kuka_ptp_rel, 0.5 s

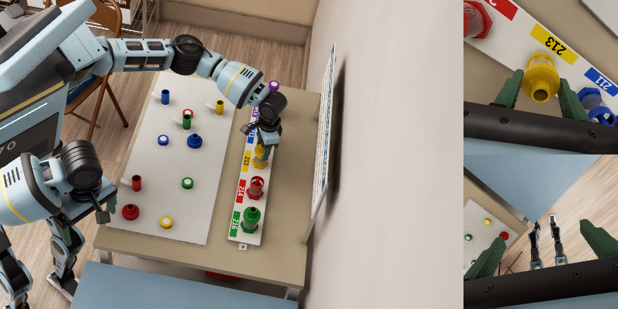R joints 123 15 -76 76 -78 111 -115, 495 -62 426, 0 0 -100, 0 -100 0, 110. L joints 77 69 -69 58 85 -79 -136, 456 647 82, 0 0 -100, -83 55 0, 51. Torso joints 476. Base. Camera 1117 -453 1534, -38 53 -76, 73 68 11

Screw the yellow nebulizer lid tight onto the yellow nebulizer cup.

L: PTP_REL {A1 -0.35, A2 -0.15, A3 0.57, A4 -0.18, A5 -0.27, A6 -0.17, A7 -14.80}
L: GRIP(44.9)
